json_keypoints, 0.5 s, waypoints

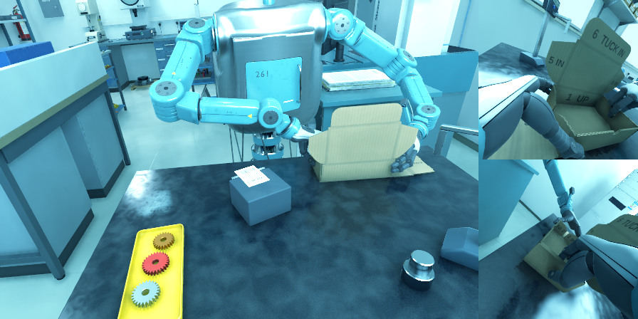R 415 58 35, 4 18 -98, 13 97 18, 0, tips 17 37 123, 20 55 123, 6 47 63. L 438 249 40, -9 -91 -41, -100 10 0, 96, tips 16 20 119, 21 -118 117, 4 -115 121. Base. Camera 1129 -250 477, -87 9 -48, 15 99 -8
{"right": {"points": [409.7, 36.6, 153.3, 413.2, 48.6, 33.5, 415.8, 68.1, 37.2], "thumb": [17.2, 36.9, 123.1], "index": [20.2, 55.2, 123.5], "middle": [6.4, 46.6, 63.2]}, "left": {"points": [448.5, 358.4, 89.5, 380.5, 254.9, 40.2, 496.0, 243.8, 40.7], "thumb": [15.7, 20.0, 118.6], "index": [20.9, -117.5, 116.9], "middle": [4.3, -115.0, 120.6]}, "base": [0.0, 0.0, 0.000]}

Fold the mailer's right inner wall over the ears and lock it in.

{"right": {"points": [409.4, 37.1, 135.2, 410.0, 46.1, 15.0, 413.0, 67.2, 18.6], "thumb": [17.1, 34.7, 123.4], "index": [20.6, 56.4, 123.4], "middle": [6.3, 47.1, 63.8]}, "left": {"points": [449.3, 358.5, 88.8, 381.2, 255.0, 39.6, 496.6, 243.9, 39.9], "thumb": [15.6, 17.0, 119.6], "index": [21.3, -115.5, 117.8], "middle": [3.6, -112.2, 121.6]}, "base": [0.0, 0.1, 0.000]}
